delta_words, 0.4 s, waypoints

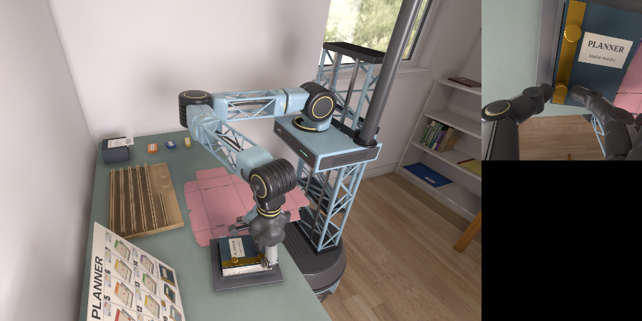R 83 632 480, 0 100 5, -30 -5 95, 24, tips 0 -25 176, 30 124 157, 0 23 178, -30 122 159. Base. Camera 717, 2 55 84, 100 -3 0

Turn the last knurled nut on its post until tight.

R down 1 cw 2 close 8t500505500i500500500m500495500r500502498
